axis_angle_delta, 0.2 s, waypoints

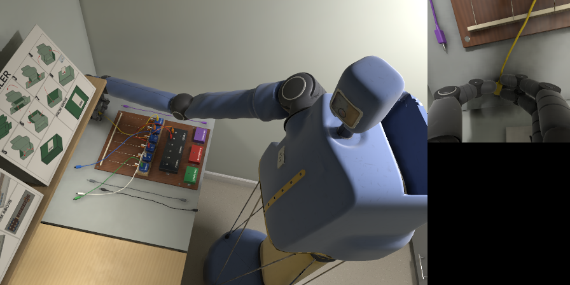R 890 -695 12, -8 -4 -100, 44 90 -7, 5, tips 0 -15 159, 15 12 160, -15 13 161. Base. Camera 511 478 1557, -13 -54 -83, -99 5 12

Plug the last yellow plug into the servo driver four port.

position: 0.0 0.0 1.0; gripper: 0.0; thumb: 0.0 0.5 -0.3; index: 0.0 -0.4 -0.3; middle: 0.0 -0.5 -0.2
base: 0.0 0.0 0.0
